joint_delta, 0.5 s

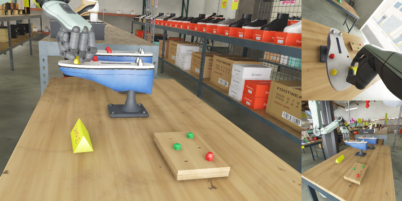R joints -89 -12 129 -32 -97 52, 184 343 162, 0 -1 -100, 89 46 0, 4, tips 22 39 129, 24 72 131, 8 53 77, -14 52 68. Torso joints 721. Base. Camera 932 64 297, -77 56 -29, 57 82 6

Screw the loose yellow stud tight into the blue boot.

R658447542763672071505t500498500i499505499m500500512r500497511 B500500500
